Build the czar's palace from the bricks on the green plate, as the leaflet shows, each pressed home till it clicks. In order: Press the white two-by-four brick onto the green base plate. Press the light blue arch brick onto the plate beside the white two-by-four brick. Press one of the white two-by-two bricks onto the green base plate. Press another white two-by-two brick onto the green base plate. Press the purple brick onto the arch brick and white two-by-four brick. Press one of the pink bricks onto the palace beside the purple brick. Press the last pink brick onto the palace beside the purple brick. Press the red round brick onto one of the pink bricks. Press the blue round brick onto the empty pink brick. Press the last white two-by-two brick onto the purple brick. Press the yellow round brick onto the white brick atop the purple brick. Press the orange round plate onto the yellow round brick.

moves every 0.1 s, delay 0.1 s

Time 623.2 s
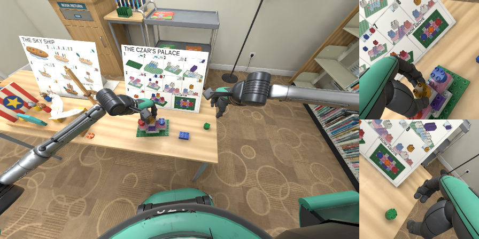C555 R540594327500600500494500600044t515518624i524576626m507576625r490540566l479539559e620533268 L470610329505600498458500409023t514474624i522436625m506436624r490457556l478458551e397577249

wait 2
L499501500t503477493i500512496m500510496
L500500500t500501500i500501500m500501500
L500499500500500500500i499499500m500499500
L500496500t500501500i499498500m500499500
L500486500t500501500i499498500m500498500
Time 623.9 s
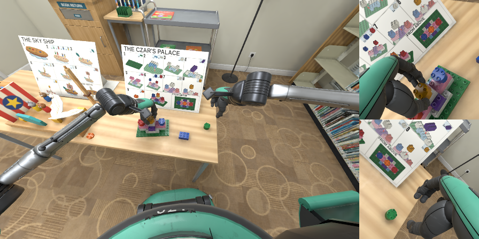C555 R541594327500600500494500600044t515518624i524576626m507576625r490540566l479539559e620533268 L470610329505600498458500409028t514477624i522434626m506434625r490457556l478458551e397576249

L500475500t500502500i500498500m500497500e497491508
L500471500t500506500i500492500m500491500r500501504l501501503
L500475500t501506500i501491500
L500485500t501504500i501493500r500503504l501502506
L500494500t501501500i501497500r500501505l500501504
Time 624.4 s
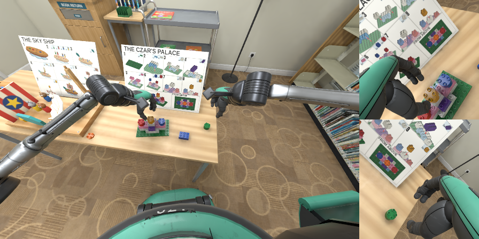C555 R541594327500600500494500600044t515518624i524576626m507576625r490540566l479539559e620533268 L470598329505600498458500409043t515483624i523425626m506425625r490459560l479460554e396573252

Lr500501505
Li501500500m500499500r500500504l500500502
hold
Ll501500502 B500505500
Lr500500501 B499513500
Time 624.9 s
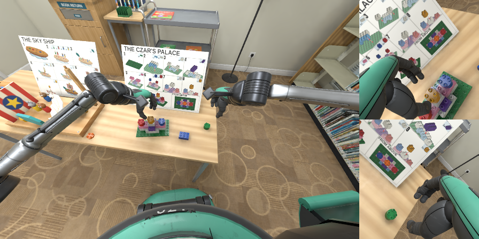C555 R540594327500600500494500600044t515518624i524576626m507576625r490540566l479539559e619533268 L470598329505600498458500409044t515483624i524424626m506424625r490460565l478461558e396573253

B498523500
B497532500
B497541500
B497548500
B497554500
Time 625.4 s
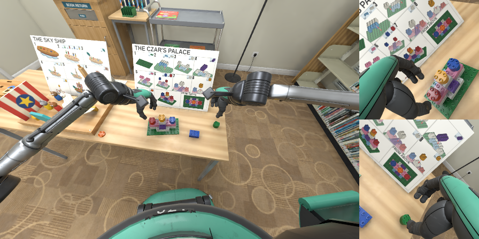C555 R540594327500600500494500600044t515518624i524576626m507576625r490540566l479539559e620533268 L470598329505600498458500409044t515483624i524424626m506424625r490460566l479461559e396573253

B496558500
B496560500
B495561500
B496561500
B496559499
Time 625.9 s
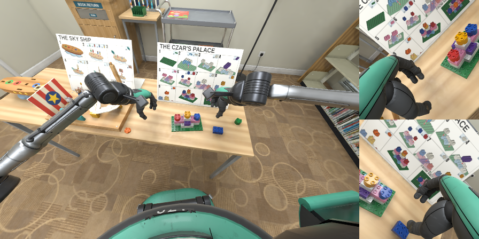C555 R541594327500600500494500600044t515518624i524576626m507576625r490540566l479539559e620533268 L470598329505600498458500409044t515483624i524424626m506424625r490460566l479461559e396573253

B496554500
L501500501 B496549500
B497543500
B498535500
B498526500
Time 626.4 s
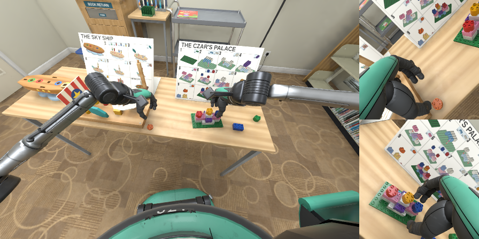C555 R541594327500600500494500600044t515518624i524576626m507576625r490540566l479539559e621533268 L470598329506600498458501409044t515483624i524424626m506424625r490460566l479461559e397573253

B499516500
hold
hold
hold
hold
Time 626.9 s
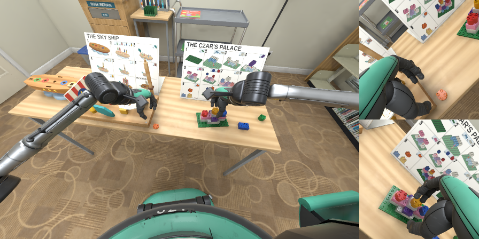C555 R540594327500600500494500600044t515518624i524576626m507576625r490540566l479539559e619533268 L470598329505600498458500409044t515483624i524424626m506424625r490460566l479461559e396573253

hold
hold
hold
hold
hold
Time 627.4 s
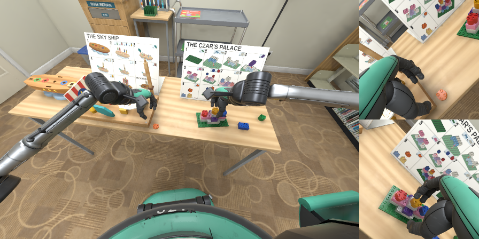C555 R541594327500600500494500600044t515518624i524576626m507576625r490540566l479539559e620533268 L470598329505600498458500409044t515483624i524424626m506424625r490460566l479461559e396573253

Rt500497501i499505501m499496498
Rt500488501i497514501m498483488
Rt500478500i495523500m499470469
Rt500475498i494522498m500475459
Rt500482497i494515496m501487468
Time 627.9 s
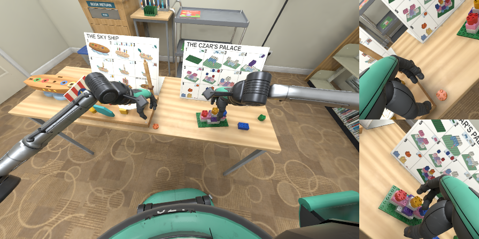C555 R541594327500600500494500600062t515497625i519599626m505546594r490540566l479539559e620533268 L470598329505600498458500409044t515483624i524424626m506424625r490460566l479461559e396573253

Rt500491498m501499483
Ri498503499m501499492
hold
Rm500499497
R498500500t500503501i500497501 L498500499
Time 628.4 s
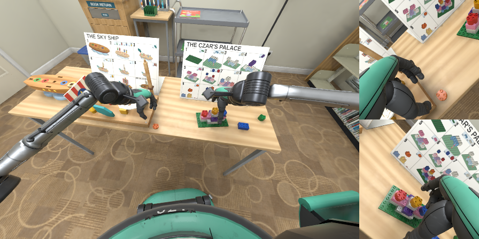C555 R541594327500600500494500600072t515488623i515604624m506543575r490540566l479539559e620533268 L470598329505600498458500409044t515483624i524424626m506424625r490460566l479461559e396573253

R486501500t500508501i500490501 L488500496
R472502501500501500500t500511501i500488501 L475499492
R455504501500503500500t500512500i500488496 L460499488500500501500
R443506501500504500500t500510497i500489489 L449500485501500502500
R437509501500504500500t500511492i501488483 L443500483501500502500
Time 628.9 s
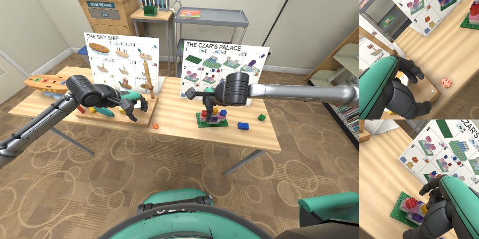C555 R524596327500600499498501600047t515503624i515586621m506543574r490540566l479539559e607536284 L455598324504600499458501409044t515483624i524424626m506424625r490460566l479461559e386566241

R436510502500504500500t501513483i501490486e439509545 L442500481500500502500
R437513501501505500500i500497493 L445500482500500502500
R437516501501505500500t500504496i500499499 L449499484500500502500
R438520501500505500500t499509500i501490498m500500498r500500498l500500499 L458499487
R441524501500505500500t499501499i500499500m500500501r499500500l500500501 L470500491500500501500
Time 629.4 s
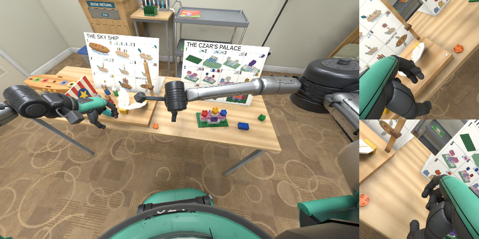C555 R491604329500600499507501600027t516517610i516575607m506543574r490540566l478539559e574542302 L428598316500600500458500409044t515483624i524424626m506424625r490460566l479461559e374542222

R449531501501504501500t500506496i501495498m500500499r500500499l500500499 L484500495
R458537501501503501500t500498497i499505501m500500501r500500501l501500501
R474536501
R488530500
R498517500i500501500
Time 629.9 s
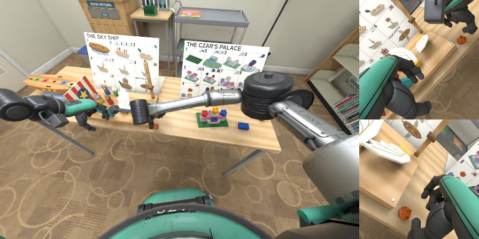C555 R472621329500600500512500599027t516518607i516576608m506543574r490540566l479539560e553552302 L424598315500600500458500409044t515483624i524424626m506424625r490460566l479461559e373537220

R500506500500500500500
hold
hold
R502507500
R503515500
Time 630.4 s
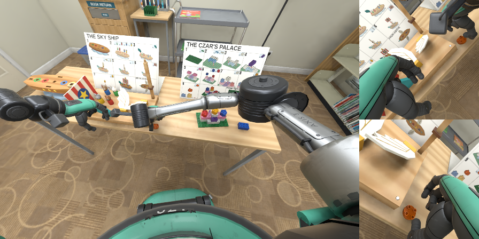C555 R472622329500600500512500599027t516518607i516576608m506543574r490540566l479539560e552552302 L424598315500600500458500409044t515483624i524424626m506424625r490460566l479461559e373537220

R503522500500500501500 L500500500
R501524500
R500519500
R500512500
R501507500
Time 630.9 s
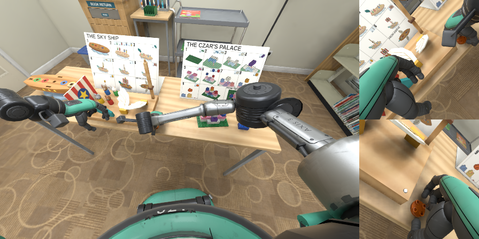C555 R473633329500600500512500599027t516518607i516576608m506543574r490540566l479539560e551557300 L423598315500600500458500409044t515483624i524424626m506424625r490460566l479461559e373537220

R500503500
hold
R500502500
Rt501499500
hold
Rt501502500i500498501
Rt501504500i500496501
hold
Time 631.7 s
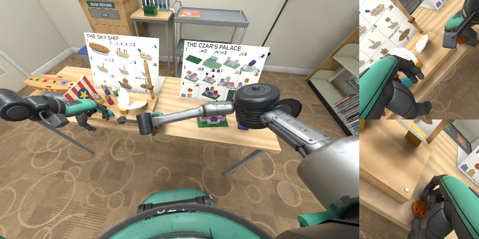C555 R473634330499600500512500599026t516519606i516575607m506543574r490540566l479539560e551557300 L423598315500600500458500409044t515483624i524424626m506424625r490460566l479461559e373537220

Rt501503500i501495500
Ri501495500
hold
R500501499t500497501i500496501
Ri500496501
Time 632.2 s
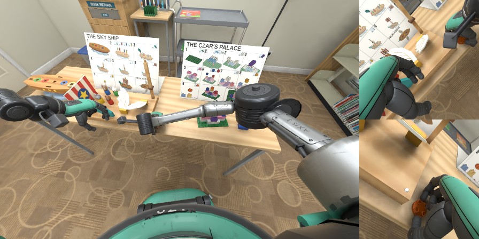C555 R473634330499600500512500599019t517523606i517569607m506543574r490540566l479539560e551557300 L423598315500600500458500409044t515483624i524424626m506424625r490460566l479461559e373537220

Ri500496501
Rt500498500i501495500
Ri501495500
Rt500501500i500499500
Rt501505499i500499499m500500498r500500498l500500498
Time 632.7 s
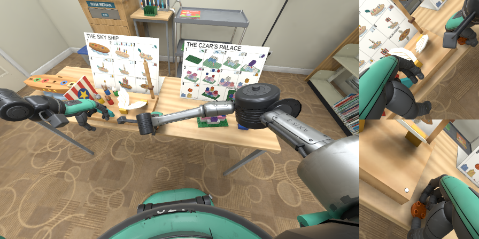C555 R473634330499600500512500599019t516519606i518563607m506543574r490540566l479539560e551557300 L423598315500600500458500409044t515483624i524424626m506424625r490460566l479461559e373537220

R500498499i500499499m500500497r500500497
R501495500t500505499i500497499m500500497r500500497l500500497
R501492500t500503500m500500497r500500497
R500488500m500500497r500500497l501500498
R500478500i501495498m500500497r500500497l501501498
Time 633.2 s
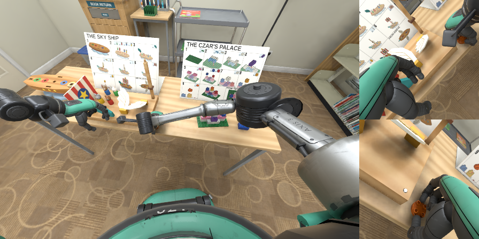C555 R473632329499600500512500599016t517524607i517565608m506543570r490540562l479539556e552556301 L423598315500600500458500409044t515483624i524424626m506424625r490460566l479461559e373537220

R501466501
R505452505500498500500t499501498m500500497r500501498l500500498e513480506
R513445511e522476507
R532454518500497499500m500501498r500501498l500501498e538476504
R551470522500496499500
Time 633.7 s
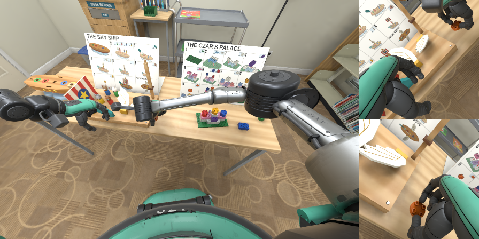C555 R477610333499600500510500600016t517523606i518565608m506544566r490541559l479540554e562545304 L423598315500600500458500409044t515483624i524424626m506424625r490460566l479461559e373537220

R563482523500496500500
R567491519500496500500m500500499r499501499
R568495515500495499500
R569497511499495499500
R570499508499496500500
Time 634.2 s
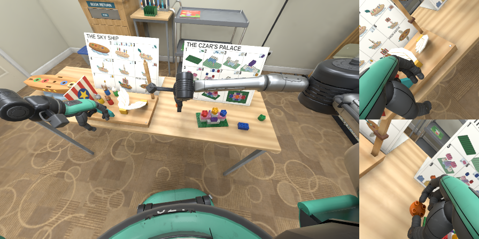C555 R510603342500600501501499600017t517523606i518565608m506544564r490542558l479541552e595538294 L423598315500600500458500409044t515483624i524424626m506424625r490460566l479461559e373537220

R570500505500496500500
R568502500500497499500
R563505495500497499500
R544512492
R523517493
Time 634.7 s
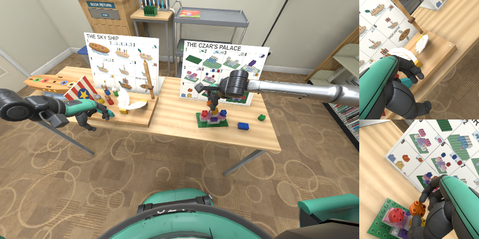C555 R544604343501600501495500600017t517523606i518565608m506544564r490542558l479541552e617536272 L423598315500600500458500409044t515483624i524424626m506424625r490460566l479461559e373537220

R508514496
R502506499500500500500
hold
hold
R500500501499499508500
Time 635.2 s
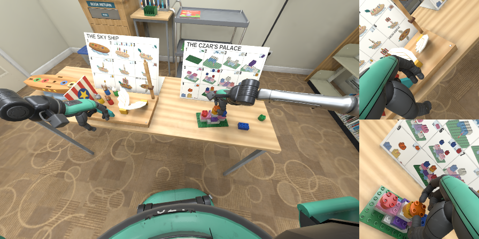C555 R548609341500600500494500600017t517523606i518565608m506544564r490542558l479541552e618537271 L423598315500600500458500409044t515483624i524424626m506424625r490460566l479461559e373537220

R500501503499498516500
R500502503500498513500
R500501501
R500502500
R500503500
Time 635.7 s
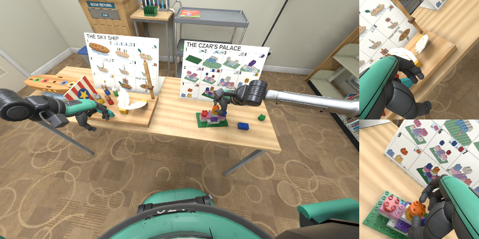C555 R547609342485599500492499600017t517523606i518565608m506544564r490542558l479541552e620537267 L423598315500600500458500409044t515483624i524424626m506424625r490460566l479461559e373537220

R500504500
R500504500
hold
hold
hold
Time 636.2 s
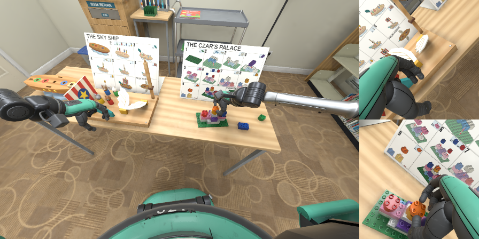C555 R547611342485599500492499600017t517523606i517565608m506544564r490542558l479541552e620538267 L423598315500600500458500409044t515483624i524424626m506424625r490460566l479461559e373537220

Rt499501500i500497499
Rt501500500i500499500
R501498500t500499500i500501500
R501497500t500498500i500502500
R501495499t500497500i500504500m500500501
R501493497t499493501i499510500m500499505r500498503l500500502
R501492498t499495500m500500506r501497504l500499503
R500493499t499498500m500500506r500499506
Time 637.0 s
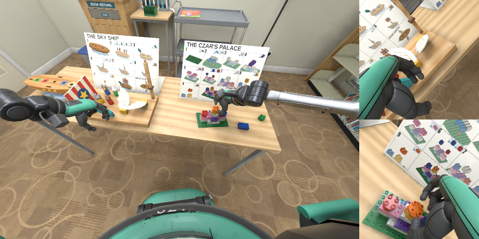C555 R547608341485599500492499600027t516517607i517574608m506544569r490540560l478541554e621537266 L423598315500600500458500409044t515483624i524424626m506424625r490460566l479461559e373537220

R500496500m500500505
R500498500t500501500r500501503l500500502
Rm500500502r500500502
Rr500500502
Rt501503500i500497500l501499503
Rt501509500i500491500
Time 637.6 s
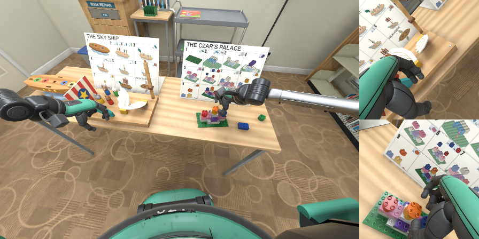C555 R547607341485599500492499600026t516518607i516575608m506544574r490540566l478540558e621537265 L423598315500600500458500409044t515483624i524424626m506424625r490460566l479461559e373537220

Rt501512500i501488500
Ri501489500
Ri501495500
R500503500t501504500i501497500
R500506499t500496499i501496498
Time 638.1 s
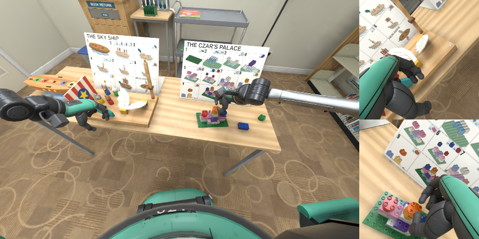C555 R547608341485599500492499600007t517531607i518563608m506544574r490540566l479539559e621537266 L423598315500600500458500409044t515483624i524424626m506424625r490460566l479461559e373537220

R500508499t501504496i502489495m500500498r500500498l500500498
R500507500t500501500i499500500m500500501r500501500l500500501
R499509500i499503502m500500501r500500501l500500501
R500511500t500500502r500500501l500500501
R500513499i499504502
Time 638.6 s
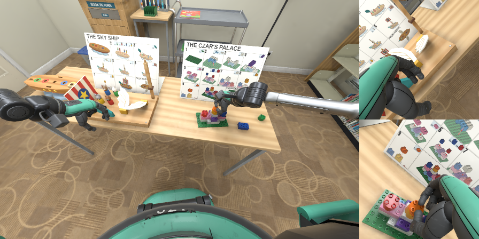C555 R547611342485599500492499600003t518533605i519558606m506544574r490540566l479539560e621538266 L423598315500600500458500409044t515483624i524424626m506424625r490460566l479461559e373537220

R501513500
R501514500t500499504i499504503
R501512500t500498504i499503503
R501505500t500500502i500500501m500500499r500500499l500500499
R501496500t499503500i500498501m500500497r500500497l501500497
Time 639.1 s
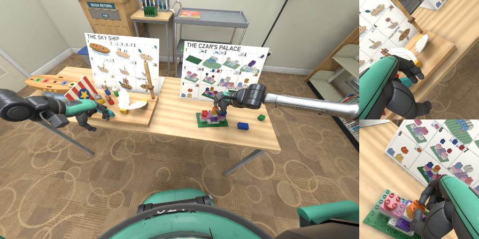C555 R547611342485599501492498600002t519535605i519559605m506544574r490540566l478539559e621538267 L423598315500600500458500409044t515483624i524424626m506424625r490460566l479461559e373537220

R501488500i500497500
R500483500i500498500m500500497r500500497l501501497
R500487499t500497502i500503502m500500502r500500502l500500502
Rt500496502i499504502m500500502r500500502l500500502
Rm500500502
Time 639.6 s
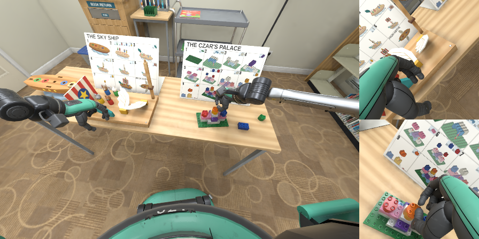C555 R547606341485599500492499600002t518535606i518560607m506544573r490540565l479539558e621537265 L423598315500600500458500409044t515483624i524424626m506424625r490460566l479461559e373537220

Rm500500501r500500501l500500501
R500497500t500497500i500503500
R500484500t499492500i499508500
R500468500t499488501i498513500
R500452500t498485503i498516502e504486494
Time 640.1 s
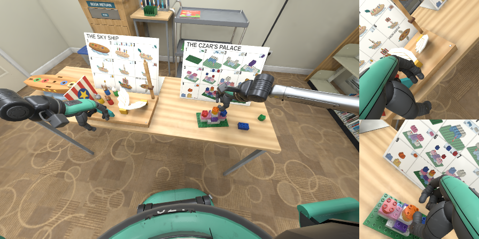C555 R547602341485599500493499600012t517528606i518566608m506544574r490540566l479539559e622536265 L423598315500600500458500409044t515483624i524424626m506424625r490460566l479461559e373537220

R500440499t497484509i498517510e503483495
R500435499t497486512i499511511
R499437499t499491509
R499448500i500502503
R500462500t499499501
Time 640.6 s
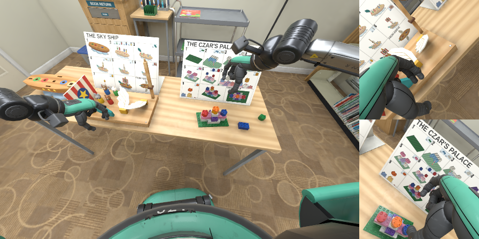C555 R547569341485599500492499600043t514507619i515586619m506544574r490540566l479539559e623528262 L423597315500600500458500409044t515483624i524424626m506424625r490460566l479461559e373536220

R500480500t501500500
hold
hold
hold
hold
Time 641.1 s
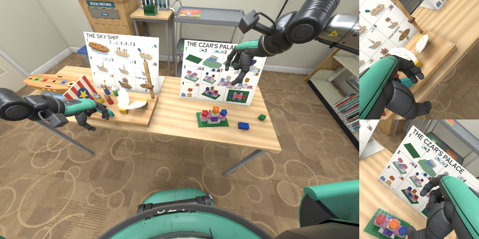C555 R547564341485599500492499600043t515507619i515587620m506544574r490540566l479539559e623527263 L423597315500600500458500409044t515483624i524424626m506424625r490460566l479461559e373536220

hold
hold
hold
hold
hold
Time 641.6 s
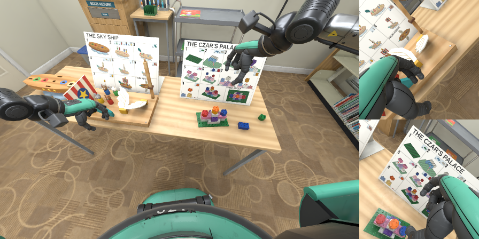C555 R547564341485599500492499600043t515507619i515587620m506544574r490540566l479539559e623527263 L423597315500600500458500409044t515483624i524424626m506424625r490460566l479461559e373536220

done
